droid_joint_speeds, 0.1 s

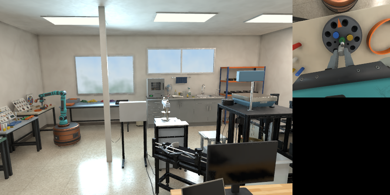R joints 24 -10 111 0 79 -13, 509 -200 99, 0 0 -100, 19 98 0, 19. Base. Camera -508 4426 897, -33 -93 -16, -94 33 -1

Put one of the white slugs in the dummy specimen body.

[0.00, 0.00, 0.05, 0.00, -0.06, 0.00, 0.88, 0.000, 0.000, 0.00]
